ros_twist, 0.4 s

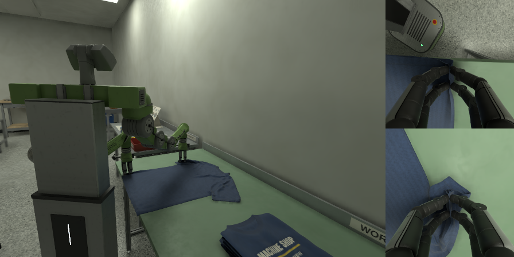R 666 -335 846, 1 0 -100, 98 21 1, 0, tips 18 -8 147, 18 7 147, -18 9 148, -18 -7 148. L 402 4 836, 0 0 -100, 83 56 0, 0, tips 19 6 147, 18 -8 147, -18 -8 147, -18 8 147. Base. Camera -813 -521 1435, 97 7 -22, 8 -100 3

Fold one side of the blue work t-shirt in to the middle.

right_twist: {linear: {x: 0.036, y: 0.002, z: 0.057}, angular: {x: -0.01, y: -0.17, z: -0.23}}
right_gripper: {position: 0.000}
right_thumb: {thumb_x: 0.000, thumb_y: 0.000, thumb_z: 0.000}
right_index: {index_x: 0.000, index_y: 0.000, index_z: 0.000}
right_middle: {middle_x: 0.000, middle_y: 0.000, middle_z: 0.000}
right_ring: {ring_x: 0.000, ring_y: 0.000, ring_z: 0.000}
left_twist: {linear: {x: -0.002, y: -0.001, z: 0.014}, angular: {x: 0.01, y: 0.01, z: 0.00}}
left_gripper: {position: 0.000}
left_thumb: {thumb_x: 0.000, thumb_y: 0.000, thumb_z: 0.000}
left_index: {index_x: 0.000, index_y: 0.000, index_z: 0.000}
left_middle: {middle_x: 0.000, middle_y: 0.000, middle_z: 0.000}
left_ring: {ring_x: 0.000, ring_y: 0.000, ring_z: 0.000}
cmd_vel: {linear: {x: 0.000, y: 0.000}, angular: {z: 0.000}}
